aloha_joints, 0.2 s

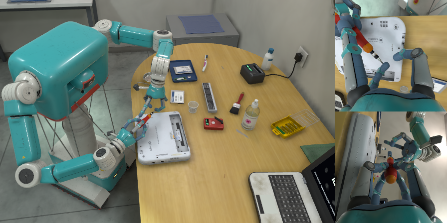R joints 32 39 -23 103 128 -42 -41, 492 -90 833, 19 98 11, 50 -19 84, 17, tips 0 -16 122, 14 0 122, 0 15 122, -16 0 122. L joints 94 32 -62 84 -84 89 -119, 495 13 833, -4 -22 -97, -98 18 0, 16, tips 0 15 111, 91 0 113, 0 -14 111, -96 0 108. Torso joints 250. Base. Camera 921 -764 1674, -30 65 -69, 90 44 3
[1.647, 0.563, -1.088, 1.463, -1.465, 1.548, -2.079, 0.13, 0.000, 0.015, 0.111, 0.091, 0.000, 0.113, 0.000, -0.014, 0.111, -0.096, 0.000, 0.108, 0.566, 0.685, -0.409, 1.800, 2.239, -0.731, -0.714, 0.13, 0.000, -0.016, 0.122, 0.014, 0.000, 0.122, 0.000, 0.015, 0.122, -0.016, 0.000, 0.122, 0.250, 0.000, 0.000, 0.000]

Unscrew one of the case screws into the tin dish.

[1.646, 0.563, -1.088, 1.464, -1.465, 1.547, -2.079, 0.13, 0.000, 0.015, 0.111, 0.094, 0.000, 0.111, 0.000, -0.015, 0.111, -0.097, 0.000, 0.108, 0.574, 0.678, -0.415, 1.795, 2.233, -0.726, -0.711, 0.01, 0.000, 0.008, 0.106, -0.016, 0.008, 0.100, 0.006, -0.020, 0.093, 0.014, 0.010, 0.101, 0.250, 0.000, 0.000, 0.000]
